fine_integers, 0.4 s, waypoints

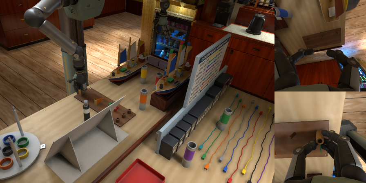R 341 -398 862, 0 0 -100, -99 11 0, 0, tips 0 -10 144, 23 12 146, 0 7 146, -23 7 146. L 581 291 1142, 0 0 -100, -91 43 0, 32, tips 0 26 129, 23 -103 129, 0 -24 131, -23 -103 129. Base. Camera 1236 -1260 1726, -38 72 -57, 86 51 7
34106,-39819,86216,20969,-23302,6,0,0,-958,14420,2303,1219,14641,0,731,14627,-2303,717,14611,58147,29097,114162,16827,-26499,40,3178,0,2560,12918,2303,-10260,12890,0,-2389,13065,-2303,-10260,12922,0,0,0

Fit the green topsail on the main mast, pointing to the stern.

34106,-39819,89216,20894,-23428,71,0,0,-198,14071,2303,797,14512,0,406,14517,-2303,416,14511,58116,29114,114181,16878,-26565,6,3163,0,2590,12948,2303,-10264,12887,0,-2383,13055,-2303,-10269,12943,-7,-50,-7
